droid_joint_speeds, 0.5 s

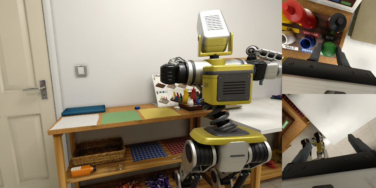R joints 101 94 -72 131 -70 112 -124, 260 -360 192, 0 0 -100, -26 -97 0, 110. L joints 101 -16 -99 67 -88 84 -86, 431 -151 100, 20 4 -98, 20 -98 0, 42. Torso joints 348. Base. Camera -730 395 301, 99 -3 -15, -4 -100 -4

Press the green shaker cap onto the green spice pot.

[0.00, 0.00, 0.00, 0.00, 0.00, 0.00, 0.00, 0.00, -0.01, -0.01, -0.01, -0.02, 0.00, -0.01, 0.01, 0.71, 0.000, 0.000, 0.000, 0.000]
